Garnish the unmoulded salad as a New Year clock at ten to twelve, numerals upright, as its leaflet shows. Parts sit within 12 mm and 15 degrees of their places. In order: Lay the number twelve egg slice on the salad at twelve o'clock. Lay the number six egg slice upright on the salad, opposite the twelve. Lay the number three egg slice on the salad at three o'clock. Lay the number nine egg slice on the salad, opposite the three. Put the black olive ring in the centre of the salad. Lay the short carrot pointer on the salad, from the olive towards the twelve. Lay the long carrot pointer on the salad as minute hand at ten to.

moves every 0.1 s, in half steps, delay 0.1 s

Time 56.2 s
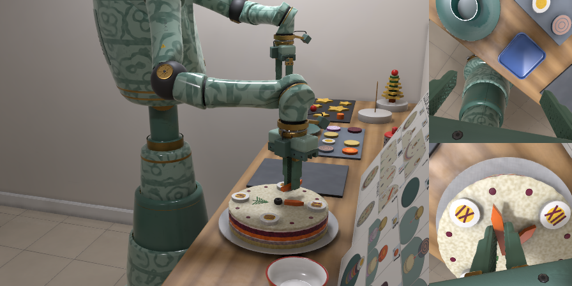C519 R542616501500600500565500424012e473554521 L557584641500600500513500401110e523526705

hold
R498510501
R498520501500502500500
R499524503
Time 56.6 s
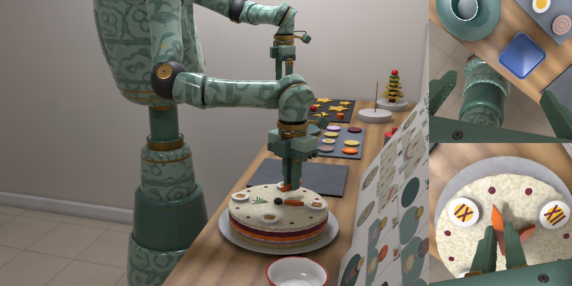C519 R542617501500600500565500424012e473554521 L557584641500600500513500401110e523526705

R499522503
R498516501
R500508500500500500510
R500504500
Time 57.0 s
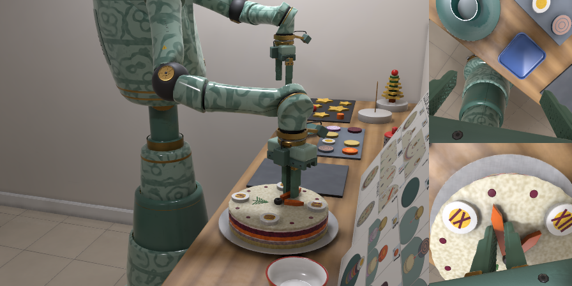C519 R542622501500600500565500424012e474555522 L557584641500600500513500401110e523526705

hold
hold
hold
hold
R500482500
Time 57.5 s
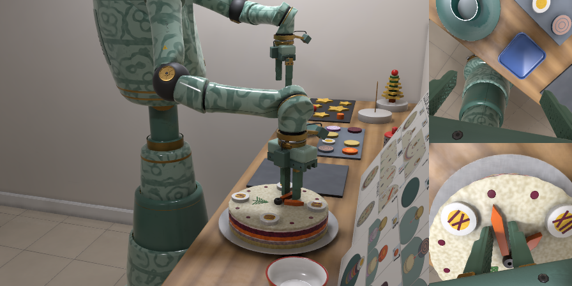C519 R542622501500600500565500424022e474555522 L557584641500600500513500401110e523526705

R500464500
R498444501
R496430500500500500540
R491412495500500500540e485478474
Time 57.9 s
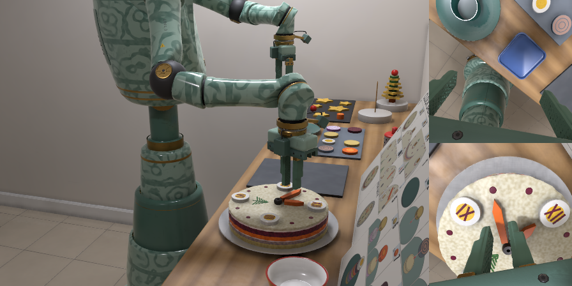C519 R542614501500600500565500424022e473554520 L557584641500600500513500401110e523526705

R486402494502500499540e483470468
R475402485503500501540e475460461
R460410477501498502540e467456460
R443426465501498502515e454460469
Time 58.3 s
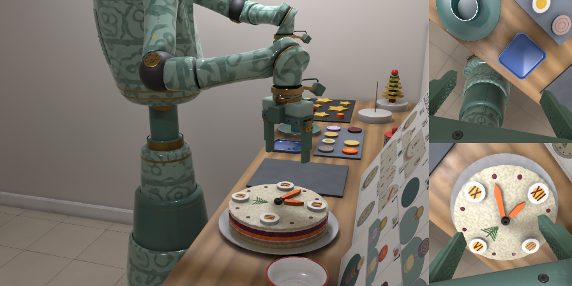C519 R539596499501600500565499424095e468547514 L557584641500600500513500401110e523526705

R431444458e444470480
R423466451e441484497
R421488452e445498511
R433508459e458510518
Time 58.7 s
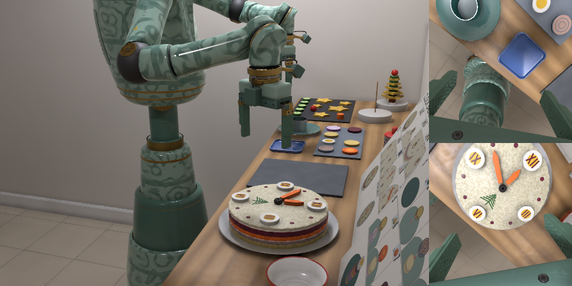C519 R523584489501600500565500424110e457542510 L557584641500600500513500401110e523526705

R450518471e474516519
R472514484e486510513
R490506494
hold
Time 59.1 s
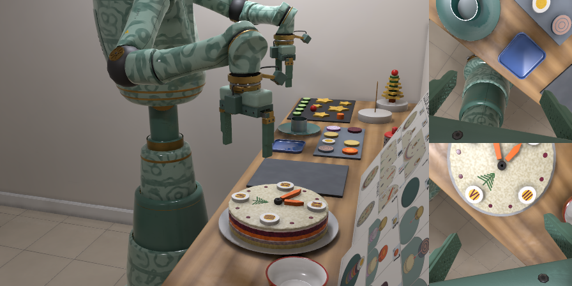C519 R515586484500600501565500424110e451544514 L557584641500600500513500401110e523526705

hold
hold
hold
hold
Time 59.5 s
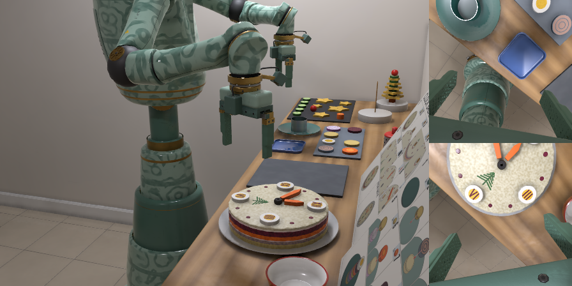C519 R515587484500600500565500424110e451544514 L557584641500600500513500401110e523526705

hold
hold
hold
hold
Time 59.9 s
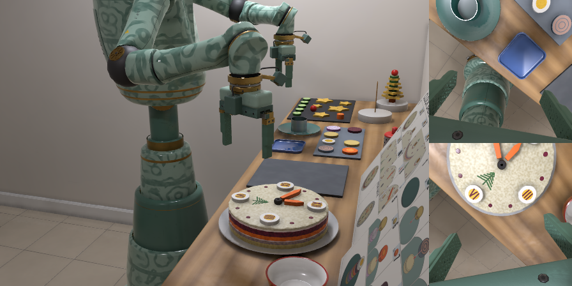C519 R515587484500600500565500424110e451544514 L557584641500600500513500401110e523526705

done
